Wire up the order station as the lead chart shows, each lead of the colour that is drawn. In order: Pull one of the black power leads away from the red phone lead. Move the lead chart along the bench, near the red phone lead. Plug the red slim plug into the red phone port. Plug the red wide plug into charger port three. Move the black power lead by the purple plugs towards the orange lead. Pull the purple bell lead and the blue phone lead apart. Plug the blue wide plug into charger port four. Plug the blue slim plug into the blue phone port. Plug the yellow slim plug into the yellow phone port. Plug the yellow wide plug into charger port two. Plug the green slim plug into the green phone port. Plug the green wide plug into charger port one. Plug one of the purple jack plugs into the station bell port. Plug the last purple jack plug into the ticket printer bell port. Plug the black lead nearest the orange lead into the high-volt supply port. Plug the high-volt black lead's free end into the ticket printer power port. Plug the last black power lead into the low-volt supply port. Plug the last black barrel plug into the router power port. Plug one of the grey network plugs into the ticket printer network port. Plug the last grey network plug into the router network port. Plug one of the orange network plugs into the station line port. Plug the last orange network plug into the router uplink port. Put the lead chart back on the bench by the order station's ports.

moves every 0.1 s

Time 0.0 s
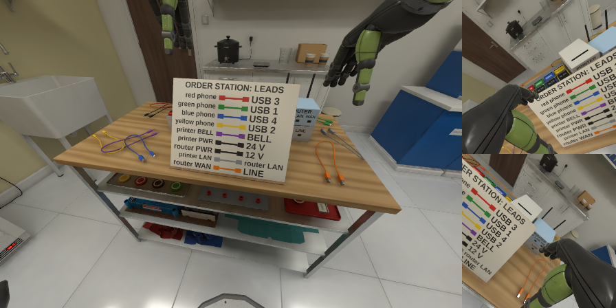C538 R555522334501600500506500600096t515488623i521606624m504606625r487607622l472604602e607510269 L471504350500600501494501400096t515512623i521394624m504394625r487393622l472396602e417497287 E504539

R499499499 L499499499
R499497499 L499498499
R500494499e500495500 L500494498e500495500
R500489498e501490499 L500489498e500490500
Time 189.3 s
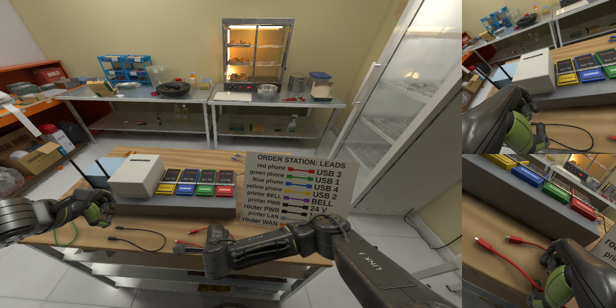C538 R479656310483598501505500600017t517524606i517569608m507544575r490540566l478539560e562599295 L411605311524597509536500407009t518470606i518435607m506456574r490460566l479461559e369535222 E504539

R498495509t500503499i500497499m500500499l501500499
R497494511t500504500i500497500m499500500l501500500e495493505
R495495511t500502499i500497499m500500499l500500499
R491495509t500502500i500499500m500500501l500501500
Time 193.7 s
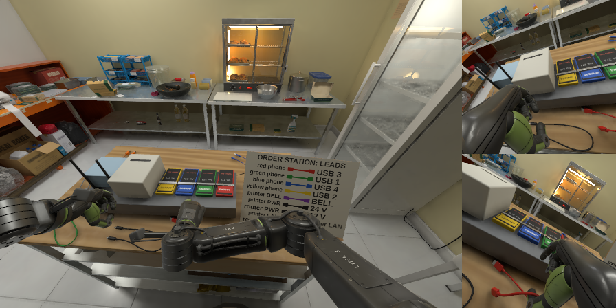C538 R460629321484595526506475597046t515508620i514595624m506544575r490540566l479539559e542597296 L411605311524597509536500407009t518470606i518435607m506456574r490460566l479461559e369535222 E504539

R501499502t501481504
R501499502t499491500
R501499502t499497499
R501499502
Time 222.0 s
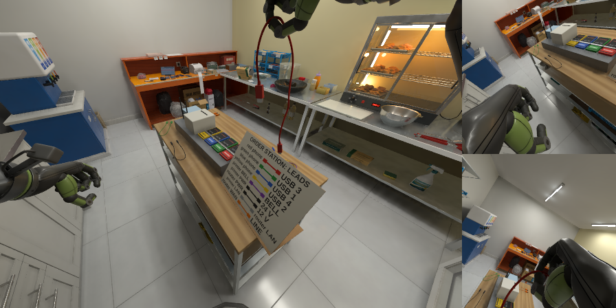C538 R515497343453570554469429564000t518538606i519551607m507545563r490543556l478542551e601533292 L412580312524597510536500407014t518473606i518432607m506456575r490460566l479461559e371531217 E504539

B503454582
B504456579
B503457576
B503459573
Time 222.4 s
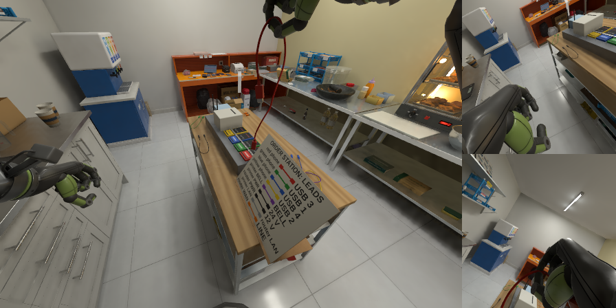C538 R515497343453570554469429564000t518538606i519551607m507545563r490543556l478542551e601533292 L412580312524597510536500407014t518473606i518432607m506456575r490460566l479461559e371531217 E504539

B503462569
B502464566
B502466561
B502469555
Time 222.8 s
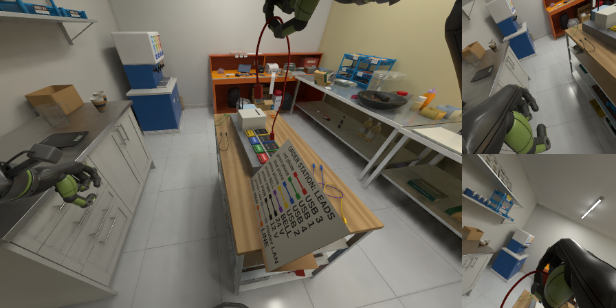C538 R515497343453570554469429564000t518538606i519551607m507545563r490543556l478542551e600533292 L412580312524597510536500407014t518473606i518432607m506456575r490460566l479461559e371531217 E504539

B501472550
B501475545
B501478539
B500482532
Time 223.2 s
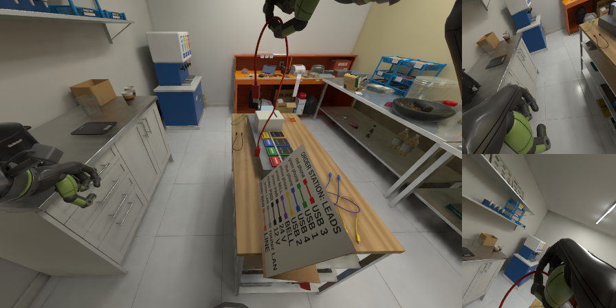C538 R515497343453570554469429564000t518538606i519551607m507545563r490543556l478542551e600533292 L411580312524597510536500407014t518473606i518432607m506456575r490460566l479461559e370531217 E504539

B500485526
B500489519
B500493513
hold
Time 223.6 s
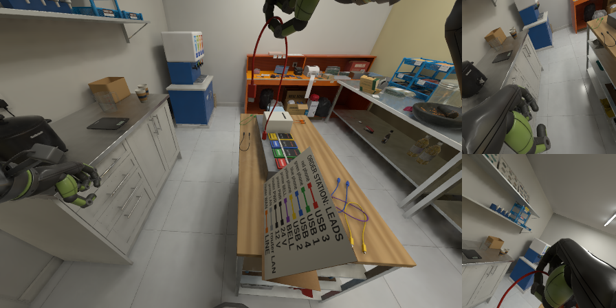C538 R515497343453570554469429564000t518538606i519551607m507545563r490543556l478542551e600533292 L411580312524597510536500407014t518473606i518432607m506456575r490460566l479461559e370531217 E504539

B500497501
B500492500
B500485500
B500479499
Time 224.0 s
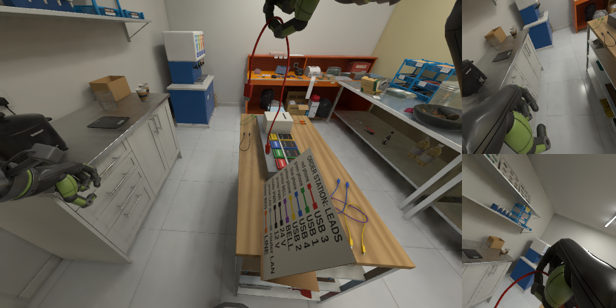C538 R515497343453570554468430564000t518538606i519551607m507545563r490543556l478542551e603533291 L412580312525596509536500407014t518473606i518432607m506456575r490460566l479461559e373531217 E504539

B500472499
B500466500
B500461500
B500455500
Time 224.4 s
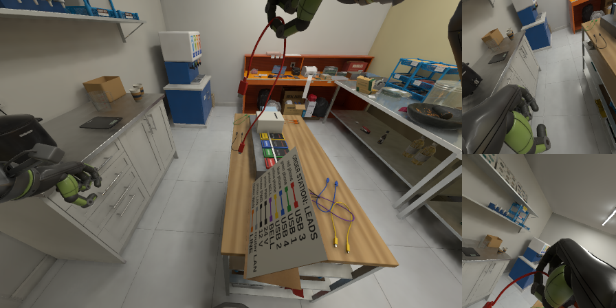C538 R516497343453570554469429564000t518538606i519551607m507545563r490543556l478542551e602533291 L412580312524597509536500407014t518473606i518432607m506456575r490460566l479461559e371531217 E504539

B500450499
B500446499
B500443499
B500439500
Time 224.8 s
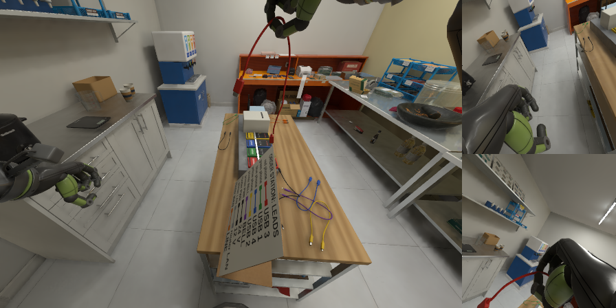C538 R515497343453570554469429564000t518538606i519551607m507545563r490543556l478542551e602533291 L412580312524597509536500407014t518473606i518432607m506456575r490460566l479461559e371531217 E504539

B500436500
B500433499
B500432499
B500431499
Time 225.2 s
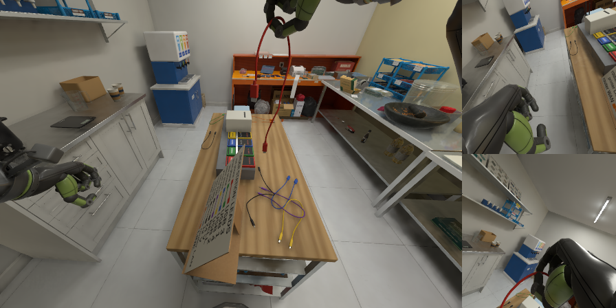C538 R515497343453570554469429564000t518538606i519551607m507545563r490543556l478542551e601533291 L412580312524597509536500407014t518473606i518432607m506456575r490460566l479461559e371531217 E504539

B500431500
B500432500
B500434499
B500435499
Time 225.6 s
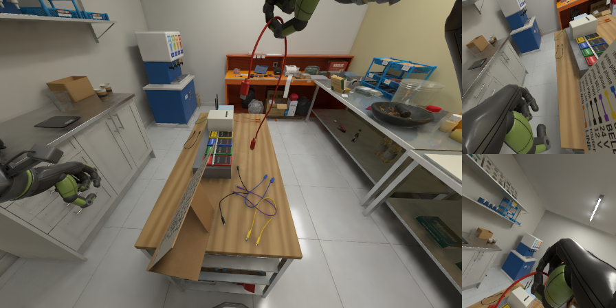C538 R515497343453570554469429564000t518538606i519551607m507545563r490543556l478542551e600533292 L411580312524597509536500407014t518473606i518432607m506456575r490460566l479461559e370531217 E504539

B500437499
B500440500
B500444500
B500447499
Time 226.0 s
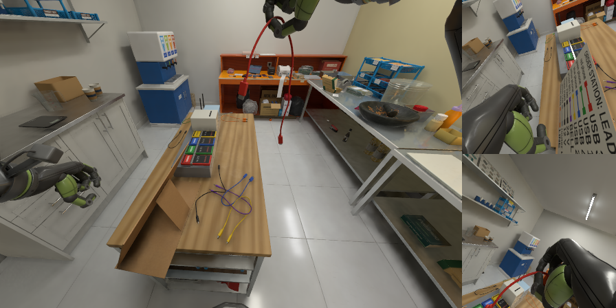C538 R515497343453570554469429564000t518538606i519551607m507545563r490543556l478542551e600533291 L411580312524597510536500407014t518473606i518432607m506456575r490460566l479461559e370531217 E504539

B500452499
B500458500
B500464500
B500469499
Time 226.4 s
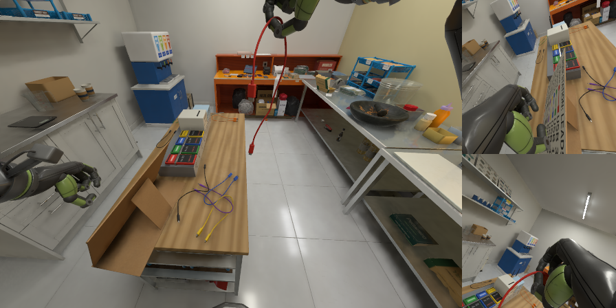C538 R515497343453569554469429564000t518538606i519551607m507545563r490543556l478542551e600533292 L411580312524597510536500407014t518473606i518432607m506456575r490460566l479461559e370531217 E504539

B500475500
B500481500
B500488500
B500494500
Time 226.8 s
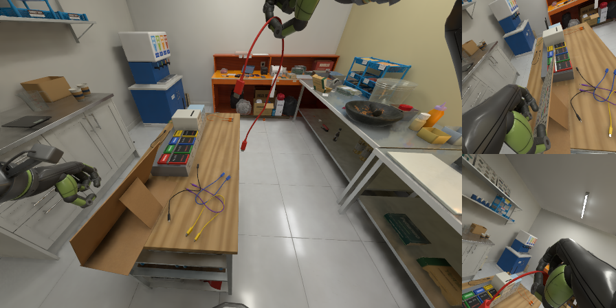C538 R515497343453569554469429564000t518538606i519551607m507545563r490543556l478542551e600533292 L411580312524597510536500407014t518473606i518432607m506456575r490460566l479461559e370531217 E504539

B500498503
B500496508
B500492515
B500488521
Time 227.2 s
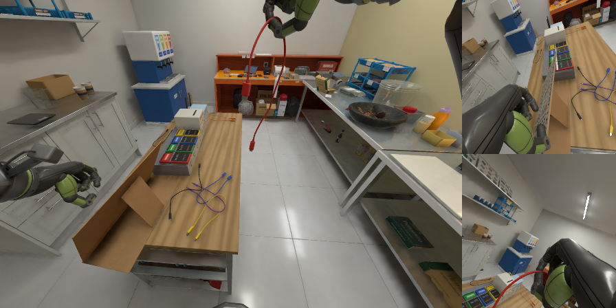C538 R515497343453570554469430564000t518538606i519551607m507545563r490543556l478542551e602533291 L412580312524597509536500407014t518473606i518432607m506456575r490460566l479461559e372531217 E504539

B500484528
B501480535
B501477541
B501474547
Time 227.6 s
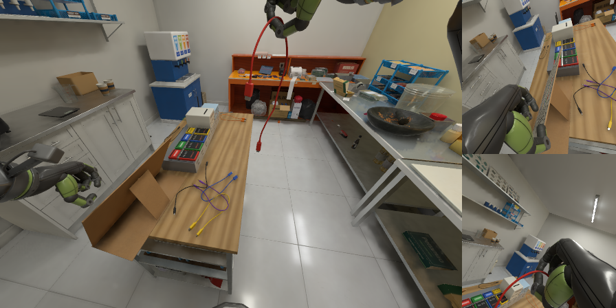C538 R515497343453570554469429564000t518538606i519551607m507545563r490543556l478542551e601533291 L412580312524597510536500407014t518473606i518432607m506456575r490460566l479461559e371531217 E504539

B501470553
B502467558
B502465562
B502463567
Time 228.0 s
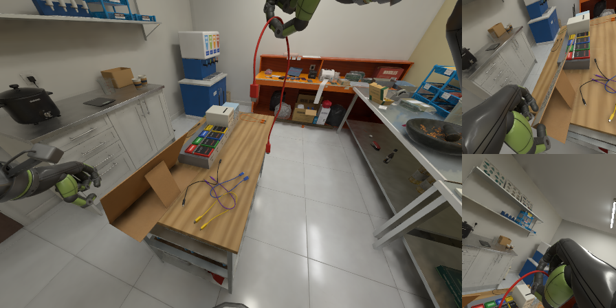C538 R515497343453570554469429564000t518538606i519551607m507545563r490543556l478542551e601533292 L412580312524597510536500407014t518473606i518432607m506456575r490460566l479461559e371531217 E504539

B503460571
B503458574
B503457577
B503456579
